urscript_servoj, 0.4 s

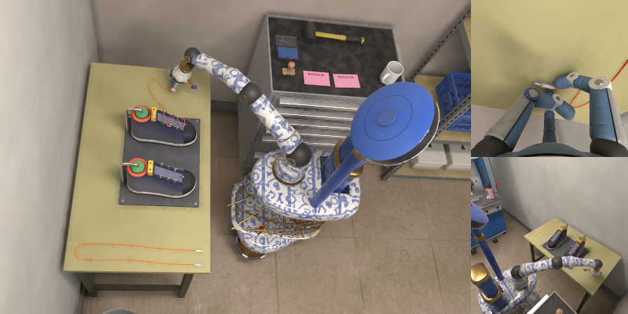R joints 41 62 6 42 5 65 -54, 620 -396 0, 25 1 -97, 94 23 25, 26, tips 0 28 101, 15 9 133, -15 9 133. Torso joints 402. Base. Camera 627 930 1962, -14 -44 -89, -99 -2 17
servoj([0.7118, 1.0851, 0.0970, 0.7362, 0.0944, 1.1313, -0.9379])
rq_move(208)
set_thumb([0.000, 0.028, 0.101])
set_index([0.015, 0.009, 0.133])
set_middle([-0.015, 0.009, 0.133])
set_torso([0.402])
set_base([0.000, 0.000, 0.0000])

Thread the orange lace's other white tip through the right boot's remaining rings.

servoj([0.7117, 1.0859, 0.0969, 0.7343, 0.0944, 1.1327, -0.9377])
rq_move(253)
set_index([0.005, 0.003, 0.133])
set_middle([-0.005, 0.003, 0.132])
set_base([0.000, 0.000, 0.0002])
